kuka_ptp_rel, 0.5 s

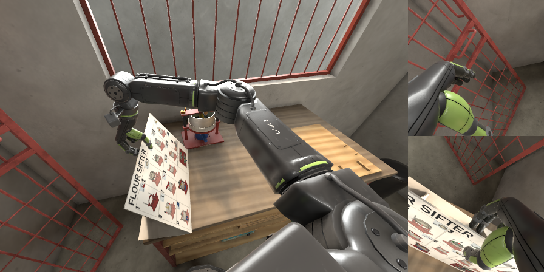R joints 95 13 -88 70 95 -86 -10, 516 -31 251, -18 -44 -88, 34 81 -48, 30, tips 15 24 124, 24 70 125, 6 70 125, -10 40 66, -21 39 60. L joints 82 76 -37 125 83 -107 51, 375 345 415, 1 0 -100, -98 -17 -1, 96, tips 15 12 123, 21 -106 124, 4 -106 125, -13 -107 122, -28 -104 102. Torso joints 465. Base. Head -29 42. Camera 97 -39 640, 65 -36 -67, -49 -87 0

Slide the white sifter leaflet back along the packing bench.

R: GRIP(19.0)
R: SET_thumb({thumb_x 0.1, thumb_y 6.2, thumb_z -0.4})
R: SET_index({index_x 0.0, index_y -6.8, index_z 0.0})
R: SET_middle({middle_x 0.0, middle_y -8.0, middle_z 0.0})
